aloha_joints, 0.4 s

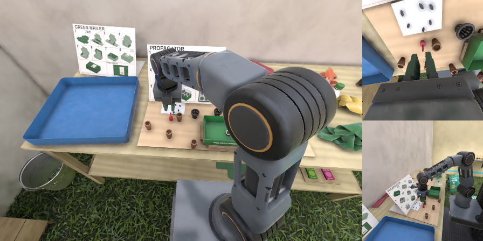R joints -34 13 102 0 65 35, 411 239 100, 0 0 -100, -1 -100 0, 16. Torso joints 218. Base. Camera 13 171 553, 59 3 -81, 6 -100 0
[-0.599, 0.221, 1.782, -0.003, 1.143, 0.606, 0.17, 0.218, 0.000, 0.000, 0.000]

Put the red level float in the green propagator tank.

[-0.595, 0.233, 1.797, -0.001, 1.114, 0.601, 0.14, 0.218, 0.000, 0.000, 0.000]
